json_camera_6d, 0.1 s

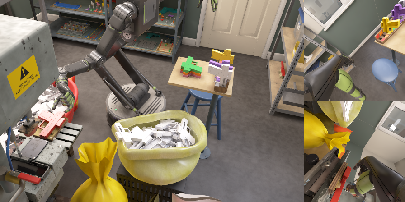R -453 40 1333, -30 78 -55, 95 22 -20, 34, tips 15 13 125, 15 81 126, 6 44 74, -10 40 66, -21 39 60. L 382 -655 1890, -4 76 65, -88 -34 34, 96, tips 15 12 123, 21 -106 124, 4 -106 125, -13 -107 122, -28 -104 102. Base. Camera 975, 4 -76 -65
{"right": {"position": [-0.453, 0.040, 1.333], "rotation": [0.031, 0.584, 0.811, 0.954, 0.224, -0.198], "gripper": 0.034, "thumb": [0.015, 0.013, 0.125], "index": [0.015, 0.081, 0.126], "middle": [0.006, 0.044, 0.074], "ring": [-0.010, 0.040, 0.066], "little": [-0.021, 0.039, 0.060]}, "left": {"position": [0.382, -0.655, 1.890], "rotation": [-0.481, 0.554, -0.680, -0.876, -0.341, 0.341], "gripper": 0.096, "thumb": [0.015, 0.012, 0.123], "index": [0.021, -0.106, 0.124], "middle": [0.004, -0.106, 0.125], "ring": [-0.013, -0.107, 0.122], "little": [-0.028, -0.104, 0.102]}, "base": [0.000, 0.000, 0.000]}

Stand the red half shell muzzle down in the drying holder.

{"right": {"position": [-0.455, 0.054, 1.339], "rotation": [0.021, 0.594, 0.804, 0.954, 0.228, -0.194], "gripper": 0.034, "thumb": [0.015, 0.013, 0.125], "index": [0.015, 0.081, 0.126], "middle": [0.006, 0.044, 0.074], "ring": [-0.010, 0.040, 0.066], "little": [-0.021, 0.039, 0.060]}, "left": {"position": [0.382, -0.655, 1.891], "rotation": [-0.481, 0.554, -0.679, -0.876, -0.341, 0.341], "gripper": 0.096, "thumb": [0.015, 0.012, 0.123], "index": [0.021, -0.106, 0.124], "middle": [0.004, -0.106, 0.125], "ring": [-0.013, -0.107, 0.122], "little": [-0.028, -0.104, 0.102]}, "base": [0.000, 0.000, 0.000]}
